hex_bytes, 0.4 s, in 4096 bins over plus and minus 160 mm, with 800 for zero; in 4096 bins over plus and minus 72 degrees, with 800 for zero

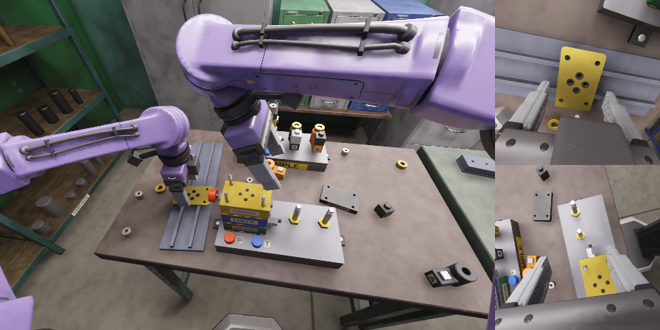R 50 290 260, 46 88 -9, -20 0 -98, 78. L -162 460 328, 0 100 0, -5 0 -100, 77. Base. Camera 516, 0 74 67, 100 0 0

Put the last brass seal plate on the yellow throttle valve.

A575DDB217C47FD8732CD8287FD8148008008002D8800800800
